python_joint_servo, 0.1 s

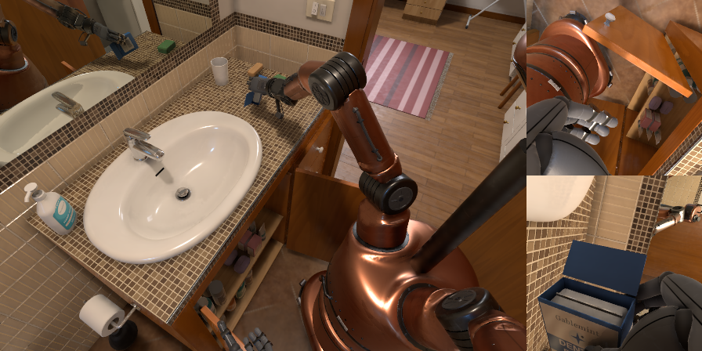R joints -2 25 -82 112 -21 -31 -21, 244 -721 598, -21 -78 -60, 89 -40 21, 27, tips 13 19 104, 16 58 105, 4 58 104, -10 58 102. L joints 17 23 28 93 5 65 130, 485 76 650, 31 -87 -38, 45 -21 87, 76, tips 12 5 104, 18 -83 106, 3 -84 105, -10 -84 102. Torso joints 16. Camera 462 198 1249, -15 -61 -78, -97 25 -1
right.servo_j([-0.030, 0.430, -1.423, 1.961, -0.367, -0.535, -0.363])
right.gripper.move(0.027)
right.move_thumb(0.013, 0.019, 0.104)
right.move_index(0.016, 0.058, 0.105)
right.move_middle(0.004, 0.058, 0.104)
right.move_ring(-0.010, 0.058, 0.102)
left.servo_j([0.289, 0.399, 0.480, 1.626, 0.083, 1.143, 2.269])
left.gripper.move(0.076)
left.move_thumb(0.012, 0.005, 0.104)
left.move_index(0.018, -0.083, 0.106)
left.move_middle(0.003, -0.084, 0.105)
left.move_ring(-0.010, -0.084, 0.102)
torso.move(0.016)

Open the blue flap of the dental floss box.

right.servo_j([0.154, 0.420, -1.351, 1.923, -0.520, -0.567, -0.375])
right.gripper.move(0.012)
right.move_thumb(0.014, 0.040, 0.098)
right.move_index(0.016, 0.047, 0.102)
right.move_middle(0.004, 0.053, 0.103)
right.move_ring(-0.010, 0.055, 0.101)
left.move_index(0.017, -0.083, 0.106)
